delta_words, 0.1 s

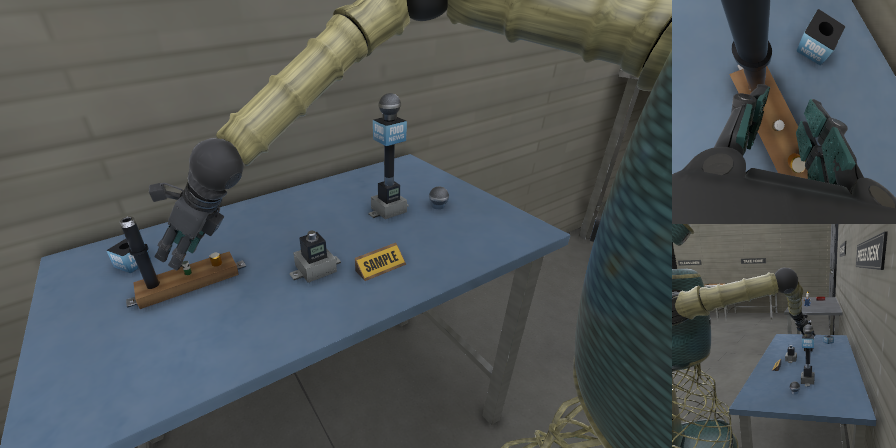R -345 438 642, -56 81 14, 23 -1 97, 46. Base. Camera 526, -3 53 85, 100 6 0

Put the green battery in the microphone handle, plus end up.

R down 19 tipaway 0 B500500500
